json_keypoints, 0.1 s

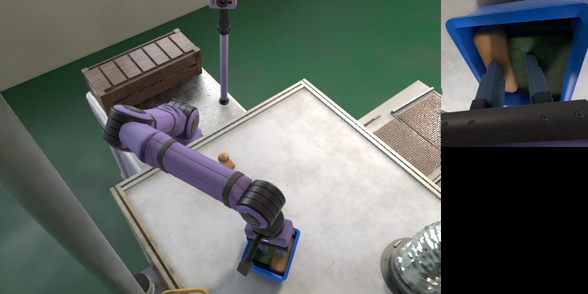R 875 -185 45, 22 13 -97, -82 -52 -26, 30. Camera 1043 -454 856, -48 34 -81, 58 81 -1
{"arm": {"points": [847.6, -200.6, 160.9, 894.8, -172.1, 51.4, 854.2, -197.7, 38.5]}}

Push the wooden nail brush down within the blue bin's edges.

{"arm": {"points": [858.8, -194.1, 154.9, 896.3, -171.8, 39.9, 851.0, -200.5, 32.3]}}
